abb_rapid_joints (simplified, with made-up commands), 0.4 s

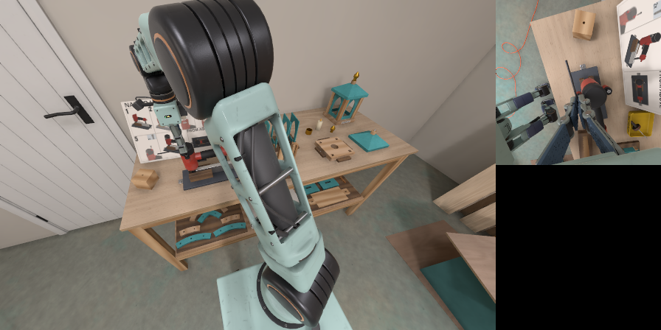R joints -31 25 -12 82 5 74 108, 513 203 224, 0 0 -100, 100 2 0, 3. Torso joints 282. Base. Camera -3 111 619, 66 -20 -72, -30 -96 0
MoveAbsJ [-31.1,24.7,-11.8,82.2,5.2,73.7,107.7], v10, fine, tool0;
g_MoveTo 2.9;
Set_torso [281.8];
Set_base [0.0,0.0,0.0];

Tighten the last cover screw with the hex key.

MoveAbsJ [-34.9,25.1,-17.2,81.4,7.6,74.5,136.1], v60, fine, tool0;
g_MoveTo 0.0;
Set_base [0.0,0.1,0.0];
